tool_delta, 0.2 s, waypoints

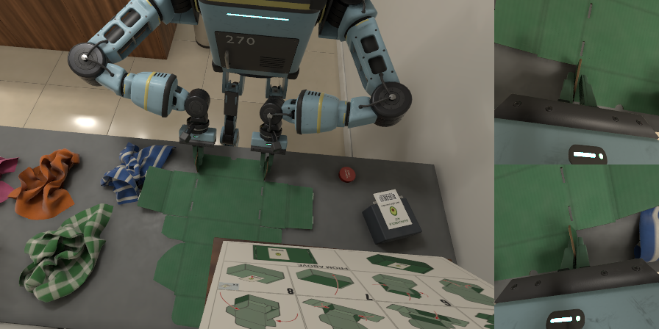R -141 859 435, -7 87 -49, -99 -1 12, 2. L 86 858 411, -5 87 -50, -99 1 12, 12. Base. Camera 896, 3 90 44, 100 -3 0

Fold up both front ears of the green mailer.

R499500502500500500498 L500500500500500500488 B500500500
